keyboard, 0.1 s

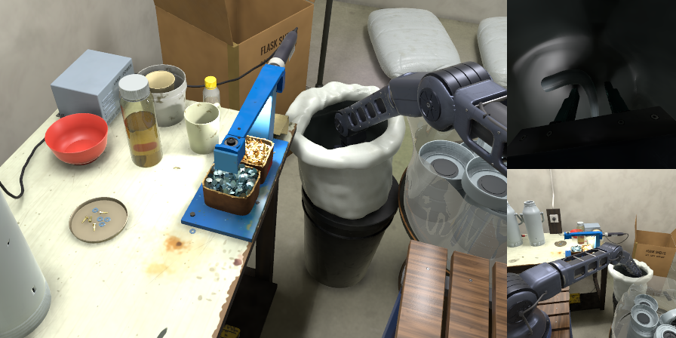R 330 1153 1131, 17 98 -5, 99 -17 1, 48. Camera 1572, 1 70 71, 100 -1 0

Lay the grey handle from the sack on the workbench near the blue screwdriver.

> x36
